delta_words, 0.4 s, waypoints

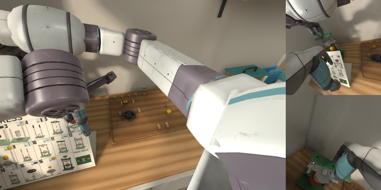R -479 303 460, 0 100 0, -30 0 95, 15, tips 22 34 153, 23 82 154, 9 55 78. L -210 342 249, 0 100 0, 78 0 -62, 46, tips 21 -12 153, 21 -103 155, 8 -54 93. Base. Head -52 42. Camera 638, 0 66 75, 100 0 0

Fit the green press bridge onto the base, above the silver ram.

R right 1 down 9 near 1 tipaway 0 close 14t502518495i502484496m500500500 L right 1 tipaway 0 close 1t500500500i500500500m500500499 B500500500
